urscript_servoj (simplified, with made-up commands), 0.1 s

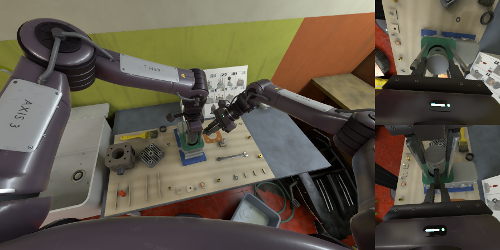R joints 78 37 -93 74 -61 35 23, 520 -74 952, -21 67 -71, 95 31 0, 14. L joints 108 5 -123 86 -60 19 99, 495 3 966, 0 0 -100, 95 31 0, 56. Torso joints 793. Base. Head 3 52. Camera 133 2 1497, 61 3 -79, 5 -100 0
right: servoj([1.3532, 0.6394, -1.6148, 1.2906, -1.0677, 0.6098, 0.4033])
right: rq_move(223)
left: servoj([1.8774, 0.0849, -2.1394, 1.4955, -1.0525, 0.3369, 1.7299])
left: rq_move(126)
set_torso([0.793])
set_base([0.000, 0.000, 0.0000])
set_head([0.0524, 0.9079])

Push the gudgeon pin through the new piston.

right: servoj([1.3483, 0.6367, -1.6083, 1.3009, -1.0634, 0.5998, 0.4146])
right: rq_move(255)
left: rq_move(149)
set_base([0.000, 0.000, 0.0001])
set_head([0.0508, 0.9076])
